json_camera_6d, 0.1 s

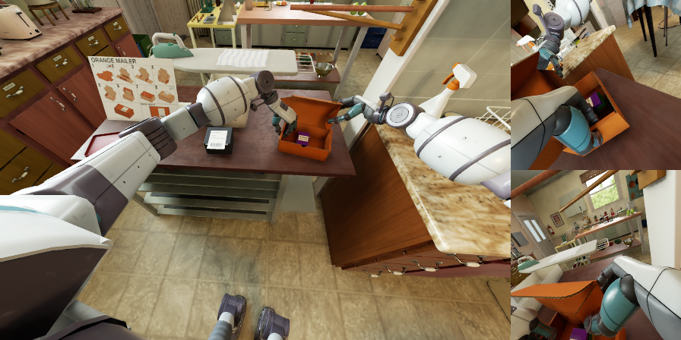R 336 -240 739, -76 16 64, 29 -79 54, 54, tips 21 20 153, 30 94 155, 6 94 154. L 131 -178 818, 3 51 86, -96 -24 17, 3, tips 21 -45 153, 29 -68 154, 6 -69 154. Base. Head 18 55. Camera 624, 0 -58 -82
{"right": {"position": [0.336, -0.240, 0.739], "rotation": [-0.586, -0.594, -0.551, 0.292, -0.789, 0.540], "gripper": 0.054, "thumb": [0.021, 0.020, 0.153], "index": [0.030, 0.094, 0.155], "middle": [0.006, 0.094, 0.154]}, "left": {"position": [0.131, -0.178, 0.818], "rotation": [-0.294, 0.825, -0.482, -0.955, -0.239, 0.174], "gripper": 0.003, "thumb": [0.021, -0.045, 0.153], "index": [0.029, -0.068, 0.154], "middle": [0.006, -0.069, 0.154]}, "base": [0.000, 0.000, 0.000], "head": [0.316, 0.959]}

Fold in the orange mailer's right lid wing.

{"right": {"position": [0.332, -0.241, 0.740], "rotation": [-0.586, -0.596, -0.550, 0.293, -0.788, 0.542], "gripper": 0.050, "thumb": [0.022, 0.020, 0.153], "index": [0.030, 0.089, 0.155], "middle": [0.006, 0.089, 0.154]}, "left": {"position": [0.132, -0.170, 0.829], "rotation": [-0.296, 0.820, -0.489, -0.955, -0.240, 0.174], "gripper": 0.000, "thumb": [0.025, -0.073, 0.141], "index": [0.029, -0.052, 0.147], "middle": [0.006, -0.060, 0.150]}, "base": [0.000, 0.000, 0.000], "head": [0.316, 0.959]}
